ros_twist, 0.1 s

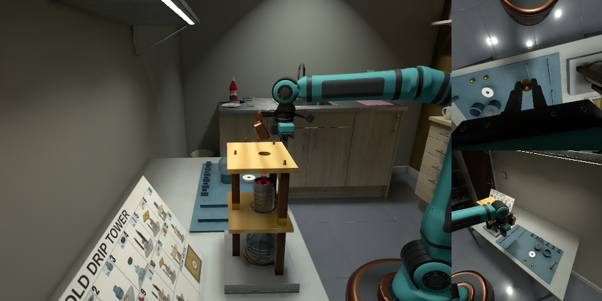R 585 -26 221, 0 0 -100, -21 98 0, 19. Camera 586 912 562, 20 -92 -33, -98 -21 -2

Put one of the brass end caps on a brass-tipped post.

twist: {linear: {x: -0.057, y: 0.187, z: 0.122}, angular: {x: 0.00, y: 0.00, z: 0.00}}
gripper: {position: 0.001}
